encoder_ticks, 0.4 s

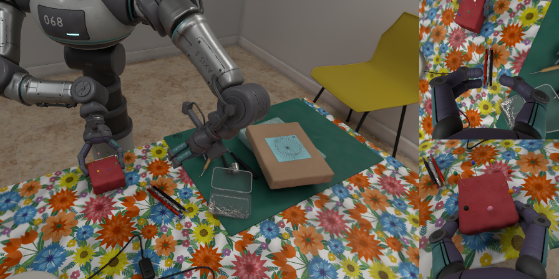R joints 49 -7 95 87 -1 71 -23, 339 161 18, 72 40 -57, 49 -87 1, 59, tips 0 -37 96, 8 32 97, -8 33 97. L joints 113 18 -41 60 -126 91 85, 361 329 98, -4 -57 -82, -80 51 -31, 18, tips 0 17 84, 8 -12 84, -8 -12 84. Torso joints 231. Camera 732 415 471, -76 -7 -64, -15 99 7
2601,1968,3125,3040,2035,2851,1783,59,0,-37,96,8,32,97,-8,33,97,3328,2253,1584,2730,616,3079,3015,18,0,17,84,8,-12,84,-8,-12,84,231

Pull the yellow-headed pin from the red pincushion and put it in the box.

2601,1968,3125,3040,2035,2851,1783,44,0,-31,96,8,29,97,-8,29,97,3381,2208,1634,2891,689,3043,3129,12,0,13,84,8,-11,84,-8,-11,84,232
